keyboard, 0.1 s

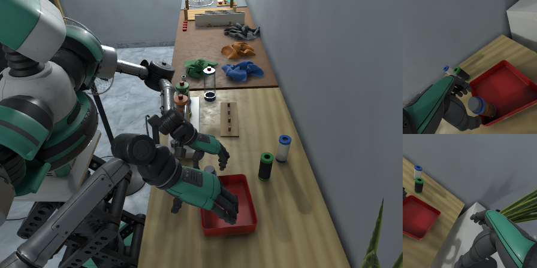R -19 502 332, 0 100 0, 100 0 0, 96, tips 15 -12 123, 21 106 124, 4 106 125, -13 107 122, -28 104 102. L -3 667 591, 0 100 1, -99 0 -13, 61, tips 15 -8 124, 21 -84 126, 4 -85 125, -12 -86 122, -28 -88 109. Base. Camera 806, -3 66 75, 100 4 0

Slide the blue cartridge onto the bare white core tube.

L> d13 r10 w7
